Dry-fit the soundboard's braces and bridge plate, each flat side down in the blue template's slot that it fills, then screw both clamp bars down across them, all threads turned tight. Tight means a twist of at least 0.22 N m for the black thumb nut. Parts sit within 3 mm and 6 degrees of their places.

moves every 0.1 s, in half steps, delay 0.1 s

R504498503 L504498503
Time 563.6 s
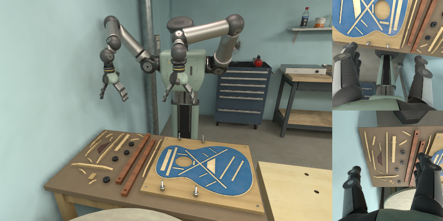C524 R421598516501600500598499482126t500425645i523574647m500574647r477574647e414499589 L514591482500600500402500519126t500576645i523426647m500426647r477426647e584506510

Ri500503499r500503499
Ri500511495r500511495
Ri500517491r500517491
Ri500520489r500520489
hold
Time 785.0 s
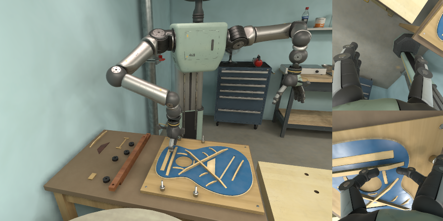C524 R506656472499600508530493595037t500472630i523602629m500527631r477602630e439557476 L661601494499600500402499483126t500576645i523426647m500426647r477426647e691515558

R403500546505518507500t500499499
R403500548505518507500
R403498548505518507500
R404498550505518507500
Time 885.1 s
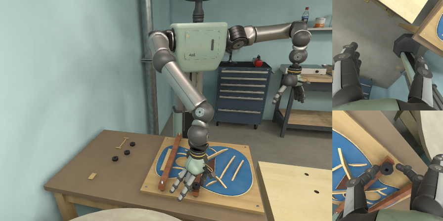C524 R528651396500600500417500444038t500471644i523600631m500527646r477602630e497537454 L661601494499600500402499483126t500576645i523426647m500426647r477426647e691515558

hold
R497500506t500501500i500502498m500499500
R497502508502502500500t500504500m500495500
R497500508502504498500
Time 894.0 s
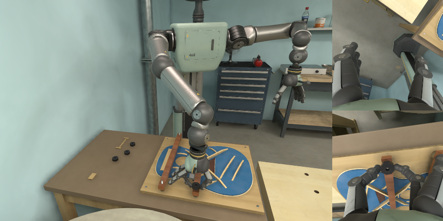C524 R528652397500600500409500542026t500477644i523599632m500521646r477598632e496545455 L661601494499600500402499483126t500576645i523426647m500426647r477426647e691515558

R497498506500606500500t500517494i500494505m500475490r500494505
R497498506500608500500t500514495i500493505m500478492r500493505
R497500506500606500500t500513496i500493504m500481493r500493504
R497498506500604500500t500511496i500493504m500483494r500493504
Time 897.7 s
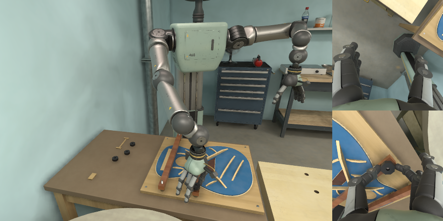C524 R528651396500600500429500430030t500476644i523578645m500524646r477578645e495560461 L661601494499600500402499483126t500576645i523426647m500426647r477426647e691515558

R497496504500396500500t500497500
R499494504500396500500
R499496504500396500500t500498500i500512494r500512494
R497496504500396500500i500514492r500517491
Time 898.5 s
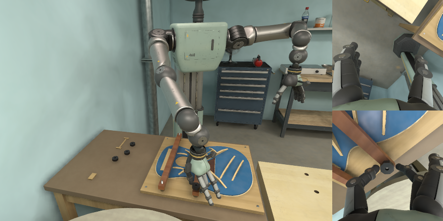C524 R528651396500600500576500435037t500472644i523597634m500527646r477596635e498555459 L661601494499600500402499483126t500576645i523426647m500426647r477426647e691515558

R497496504500394500500i500503497
R497496504500394500500i500502498r500504496
R497498506500396500500i500502498
R497498504500396500500
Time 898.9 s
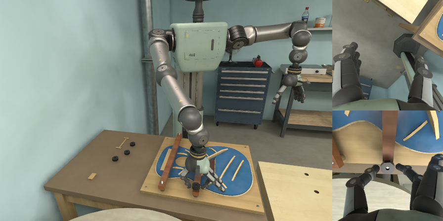C524 R528651396500600500600500508037t500472644i523599633m500527646r477602630e499554458 L661601494499600500402499483126t500576645i523426647m500426647r477426647e691515558

R495498505500396500500r500501499
R497498504500396500500i500505495
R497498506500394500500e505486495
R497496504500394500500
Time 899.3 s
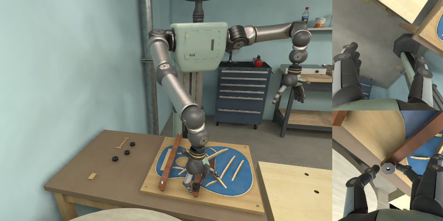C524 R528652396500600500573500569037t500472644i523597634m500527646r477603629e499553458 L661601494499600500402499483126t500576645i523426647m500426647r477426647e691515558

R495496505500394500500
R497498504500398500500
R497498504500398500500
R497496504500396500500
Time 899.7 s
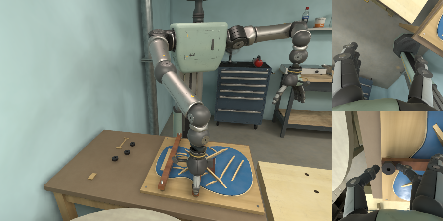C524 R528652396499600500503500600037t500472644i523598633m500527646r477603629e498550457 L661601494499600500402499483126t500576645i523426647m500426647r477426647e691515558

R497496504500402500500
R499498504500440500500
R498498502500478500500
hold
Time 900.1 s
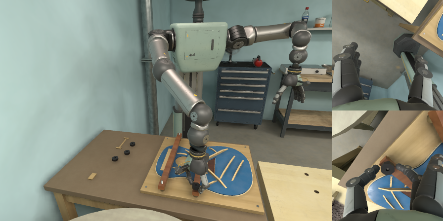C524 R528652396500600500441500581037t500472644i523598633m500527646r477603629e497547456 L661601494499600500402499483126t500576645i523426647m500426647r477426647e691515558

hold
R497498506
hold
R497498504500500498500t500502500m500497500
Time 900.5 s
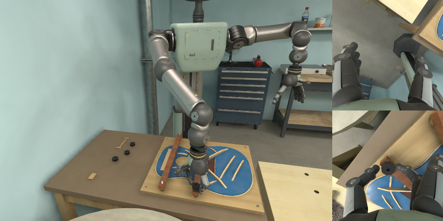C524 R528652396499600500440500580037t500472644i523598633m500527646r477603629e497547456 L661601494499600500402499483126t500576645i523426647m500426647r477426647e691515558

R499498506t500504500m500496500
R497498506500504498500
R497498506500508500500t500504500m500496500
R497498504500512500500t500504501m500496501
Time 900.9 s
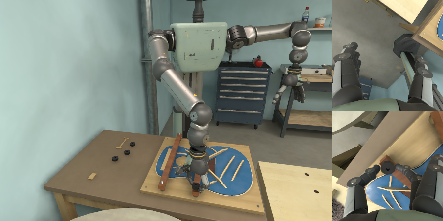C524 R528652397500600500441500581032t500474644i523598633m500524646r477603629e496547456 L661601494499600500402499483126t500576645i523426647m500426647r477426647e691515558

R499498504500518500500t500499500m500496500
R497498504500538500500t500504499i500504496m500492498r500499501
R497498504500570500500t500517493i500502498m500473488r500495504
R497498504500590500500t500530486i500499501m500459475r500494505
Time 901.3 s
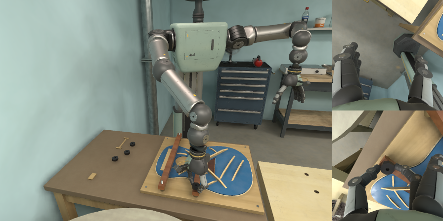C524 R528652397500600500456500590029t500475645i523598633m500522647r477603629e496548456 L661601494499600500402499483126t500576645i523426647m500426647r477426647e691515558

R497498504500596500500t500532484i500496503m500455471r500494505
R499498504500596500500t500532484i500495504m500455471r500494505
R499496504500600500500i500495504r500494505
R499496504500598500500i500495504r500493505
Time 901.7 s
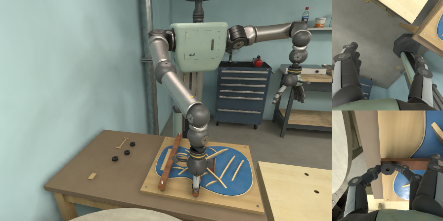C524 R528652397500600500524500597024t500478644i523594636m500520646r477596634e498551457 L661601494499600500402499483126t500576645i523426647m500426647r477426647e691515558

R499496504498598500500r500493504
R499496504498596500500r500493504
R499496504500598498500r500493504
R499496504500598498500t500531485r500493504
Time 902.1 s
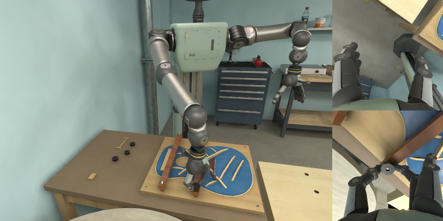C524 R528652397500600500583500556024t500478644i523588641m500520646r477588640e499552458 L661601494499600500402499483126t500576645i523426647m500426647r477426647e691515558

R499496504500598500500r500493504
R499496504500598500500
R499496504500598500500r500496502
R499496504500590500500
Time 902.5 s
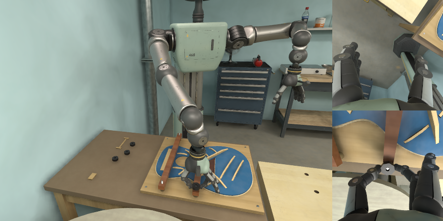C524 R528652396501600501599499486024t500478644i523587641m500520646r477581644e499554458 L661601494499600500402499483126t500576645i523426647m500426647r477426647e691515558

R499496504500576500500
R497496504500566500500
R497496504498552500500
R497496504498536500500
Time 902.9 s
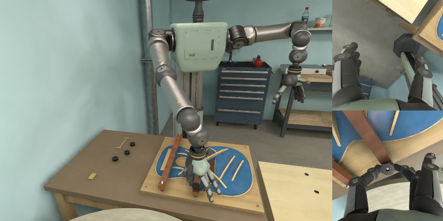C524 R528652396501600501575500434025t500478644i523587641m500520646r477579645e498555459 L661601494499600500402499483126t500576645i523426647m500426647r477426647e691515558

R497496504500518500500
hold
hold
hold
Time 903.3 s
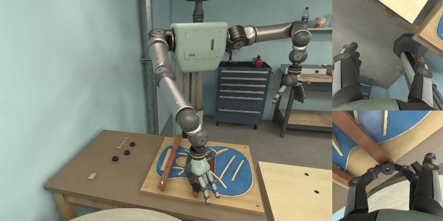C524 R528652396501600500564500423025t500478644i523587641m500520646r477579645e497556459 L661601494499600500402499483126t500576645i523426647m500426647r477426647e691515558

hold
R497494506
hold
hold
hold
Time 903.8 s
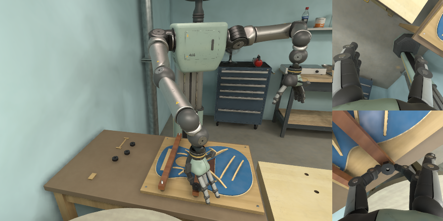C524 R528652396501600500564500423025t500478644i523587641m500520646r477579645e496556459 L661601494499600500402499483126t500576645i523426647m500426647r477426647e691515558

Rt500524490i500501499m500463481r500499500
Rt500509498i500501500m500486496
Rt500499500m500499500r500501500
Ri500501499m500500499r500501500
Rt500499499m500500499
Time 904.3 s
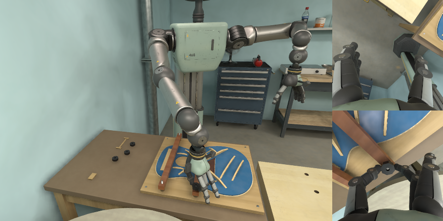C524 R528651396501600500564500423027t500477644i523587641m500522647r477578645e496556459 L661601494499600500402499483126t500576645i523426647m500426647r477426647e691515558

R497496504i500499501m500500499
Rt500497500i500498502m500501500
Rt500496500i500498501m500502500
Ri500501500
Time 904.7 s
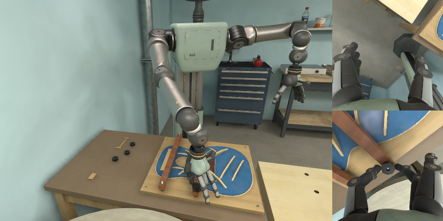C524 R528651396501600500563500422032t500475644i523586642m500524646r477579645e496556459 L661601494499600500402499483126t500576645i523426647m500426647r477426647e691515558

Rt500499500
Rt500499500i500507496m500502500r500508496
Rt500499501i500511492r500513492
Rm500502500r500517489
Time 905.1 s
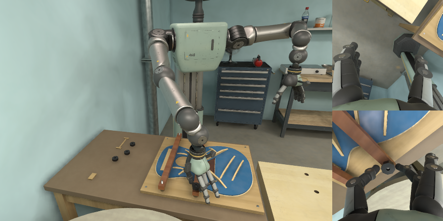C524 R528651396501600500563500422036t500472644i523589640m500526646r477582644e496556459 L661601494499600500402499483126t500576645i523426647m500426647r477426647e691515558

Ri500509493r500516489
Rt500499500i500507494r500511492
Rt500499500i500506495r500507494
Rr500503497
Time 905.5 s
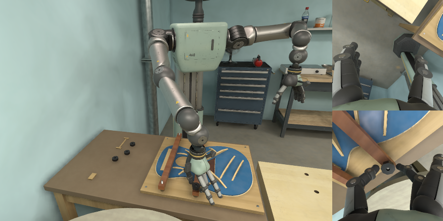C524 R528651396501600500563500422039t500471645i523599632m500528646r477600631e496556459 L661601494499600500402499483126t500576645i523426647m500426647r477426647e691515558

R495490507r500504496
R491478509r500504496
R478470517500498500500
R459466529500492500500
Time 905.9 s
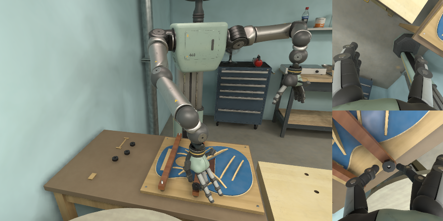C524 R527648397501600500563499422039t500471645i523603629m500528646r477599632e493556459 L661601494499600500402499483126t500576645i523426647m500426647r477426647e691515558

R437470540500484500500e400502507
R418484553500478500500e386490510
R405494564502474500500r500504496e377484519
R405498564502472500500e384476527
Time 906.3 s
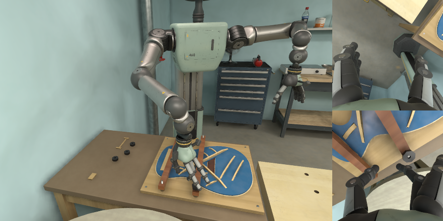C524 R513644406500600499572499431039t500471645i523603629m500528646r477598633e471557461 L661601494499600500402499483126t500576645i523426647m500426647r477426647e691515558

R405500562502472500500e395464527
R407500562502472500500e403454530
R407498562502472500500r500504496e408448536
R407498562502472498500e414452541
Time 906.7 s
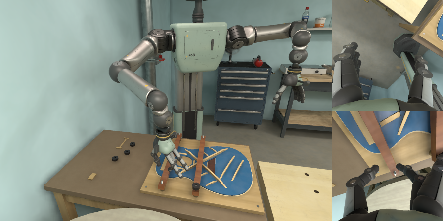C524 R493644420500600500585500448039t500471645i523603629m500528646r477598633e447550468 L661601494499600500402499483126t500576645i523426647m500426647r477426647e691515558

R409500562502474498500
R407500562500474500500
R407500562500472500500r500504496
R409502560500472500500
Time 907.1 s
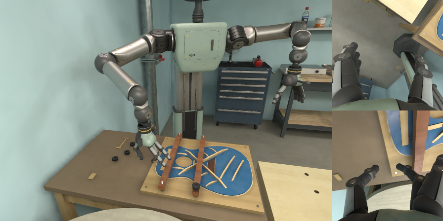C524 R474644433500600500594500466039t500471645i523603629m500528646r477598633e428542479 L661601494499600500402499483126t500576645i523426647m500426647r477426647e691515558

R409510562502472500500
R411518560502474500500
R412528557500474500500r500504496
R412536557500472500500
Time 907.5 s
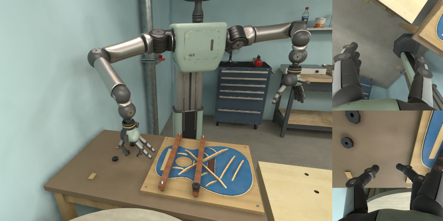C524 R455647445500600501599500486039t500471645i523603629m500528646r477597634e416539494 L660601494499600500402499483126t500576645i523426647m500426647r477426647e691515558

R416538555500474500500
R422534552500476500500
R435528544498478500500r500504497
R442526539498480500500
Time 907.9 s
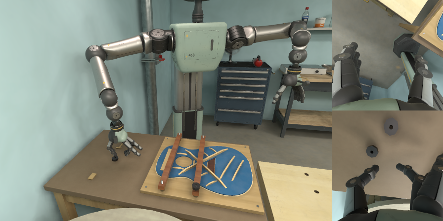C524 R437655456500600501600500506039t500471645i523603629m500528646r477597634e409536505 L660601494500600500402499483126t500576645i523426647m500426647r477426647e691515558

R458520532500486500500
R467514522500492500500r500504496
R482508514500496500500
R491502507500498500500r500504497
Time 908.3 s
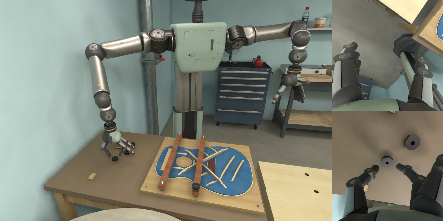C524 R428659462500600500599500515039t500471645i523603629m500528646r477600632e407534511 L660601494500600500402500483126t500576645i523426647m500426647r477426647e691515558

hold
R500498502
Rr500501499
hold
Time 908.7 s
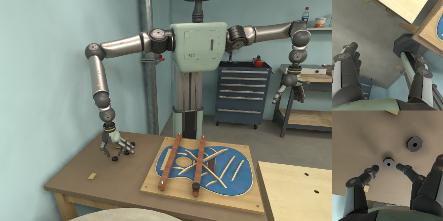C524 R428659462500600500599500515039t500471645i523603629m500528646r477603629e407534511 L660601494500600500402500483126t500576645i523426647m500426647r477426647e691515558

hold
R504500501
R504502499
hold
R500498502
hold
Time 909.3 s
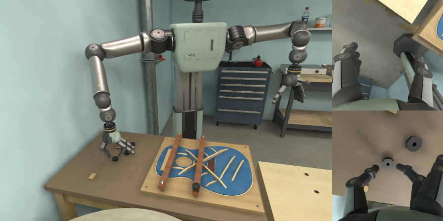C524 R428660462500600500599500515039t500471645i523603629m500528646r477602629e407535511 L660601494500600500402500483126t500576645i523426647m500426647r477426647e691515558

hold
R500504502
R500512502
R500518502
R502518502
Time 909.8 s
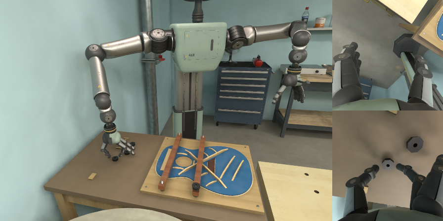C524 R428661462500600501599500515039t500471645i523603629m500528646r477602629e407535510 L660601494500600500402500483126t500576645i523426647m500426647r477426647e691515558

R502516502
R500512502
R500506502
hold
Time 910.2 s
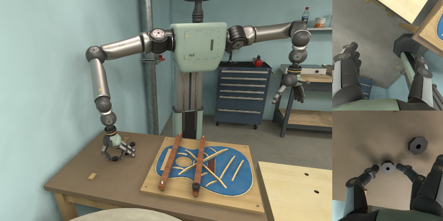C524 R429665462500600501599499515039t500471645i523603629m500528646r477602629e408537509 L660601494500600500402500483126t500576645i523426647m500426647r477426647e691515558

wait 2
Rt500504500m500496500
Rm500495500
Rt500504500
Rt500504500m500495500
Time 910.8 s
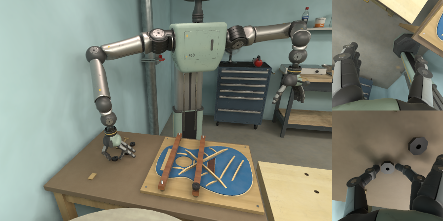C524 R429665462500600500599499515033t500473645i523603629m500524646r477602629e408537509 L660601494500600500402500483126t500576645i523426647m500426647r477426647e691515558

Rt500504500
Rm500495499
Rt500511497i500497502m500483494r500496503
Rt500518493i500494505m500472488r500494505
Rt500520492i500494505m500471486r500494505
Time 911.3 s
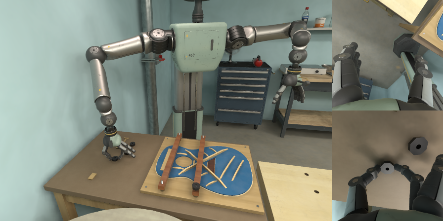C524 R429665462500600500599499515026t500476645i523601631m500521646r477600631e408537509 L660601494500600500402500483126t500576645i523426647m500426647r477426647e691515558

Ri500494505m500472487r500494505
Rt500519493i500494505m500473488r500494505
Rt500518493i500493505r500493505
Ri500493505m500473489r500493504
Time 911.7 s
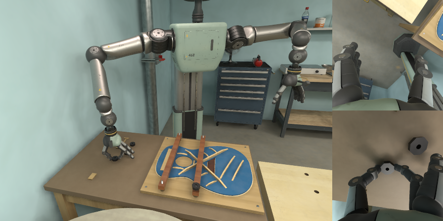C524 R429665462500600500599500515025t500477644i523594636m500520646r477594636e408537509 L660601494500600500402500483126t500576645i523426647m500426647r477426647e691515558

Rr500495503
Rt500518494i500494503m500474489r500494503
R502492504t500517494r500493504
R507480505500498500500
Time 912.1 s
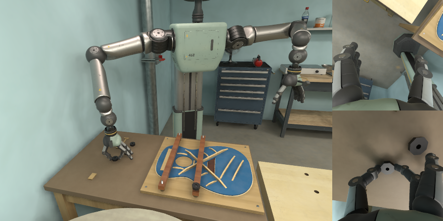C524 R429665462500600501599499515025t500477644i523586641m500520646r477586641e408537509 L660601494500600500402500483126t500576645i523426647m500426647r477426647e691515558

R517466506500488500500t500516494i500495503m500475489r500494503
R529456508500474500500i500494503m500475490
R540450513500454500500r500497501
R544450515500438500500i500497501r500497501
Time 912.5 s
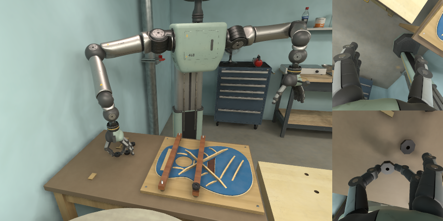C524 R433657463500600500596499529025t500477644i523581644m500520646r477580644e407535511 L660601494500600500402500483126t500576645i523426647m500426647r477426647e691515558

R548454514500432500500t500516495i500498501m500476490
R554456513500430500500
R556466515500430500500
R563476516500428500500
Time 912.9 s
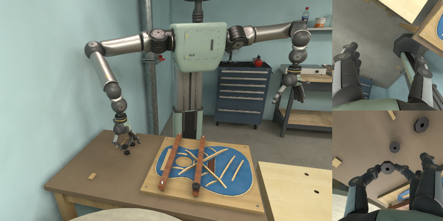C524 R444648466500600500569500572025t500477644i523578645m500520646r477577645e406532513 L660601494500600500402500483126t500576645i523426647m500426647r477426647e691515558

R567486518500430500500t500515495m500477491
R569494518500430500500t500514495m500478491
R567498520500430500500e517512462
R567500520500430500500m500479492e519514459
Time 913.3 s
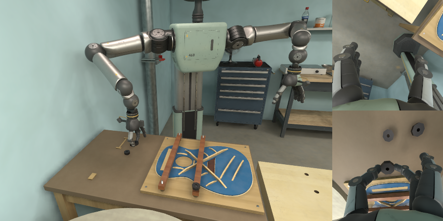C524 R460645470500600500516500599025t500477644i523578645m500520646r477577645e408534507 L660601494500600500402500483126t500576645i523426647m500426647r477426647e691515558

R567498518500430500500
R567500522502428500500
R565500518500430500500
R567500518500430500500
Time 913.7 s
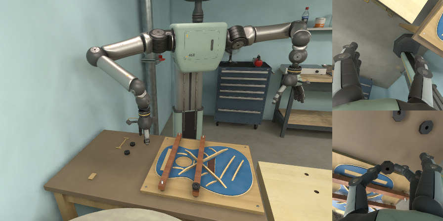C524 R473645473500600500470500595025t500477644i523578645m500520646r477577645e412537501 L661601494500600500402500483126t500576645i523426647m500426647r477426647e691515558

R569500520500430500500
R567498520500430500500
R567500520500430500500
R567500518500430500500
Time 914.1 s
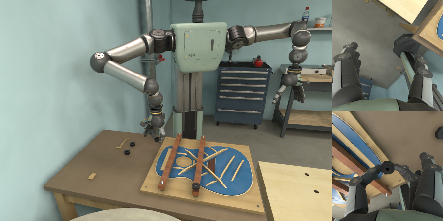C524 R487645477500600499426501567025t500477644i523578645m500520646r477577645e419543491 L661601494500600500402500483126t500576645i523426647m500426647r477426647e691515558

R567498520502428500500e556520445
R565498520500430500500e560518446
R567500518500430500500e567508439
R567500520500430500500e576496434
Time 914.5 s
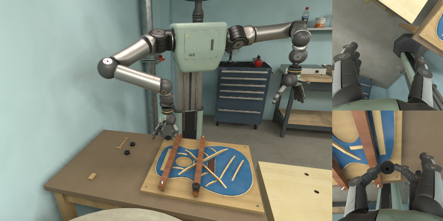C524 R502645481501600500402501519025t500477644i523578645m500520646r477577645e431548479 L661601494500600500402500483126t500576645i523426647m500426647r477426647e691515558

R567498518500432500500e583486435
R567498520500430500500e584494445
R567498518500430500500e588488449
R565500520502430500500e591486454
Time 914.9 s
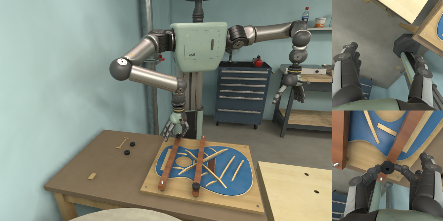C524 R519645486501600500408501461025t500477644i523578645m500520646r477577645e453546463 L661601494500600500402499483126t500576645i523426647m500426647r477426647e691515558

R565498518500430500500e588492463
R565498520500430498500e582502476
R565498520500430498500
R565498518500430500500
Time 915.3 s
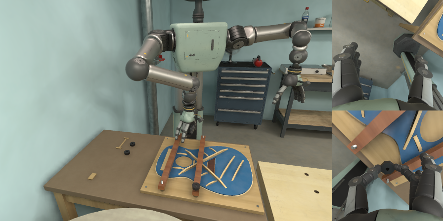C524 R531645489501600500435501424025t500477644i523578645m500520646r477577645e468546458 L661601494499600500402499483126t500576645i523426647m500426647r477426647e691515558

R561498517500434500500
R559498517500438500500e583478488
R552498514500446498500e579466490
R542498513500456500500
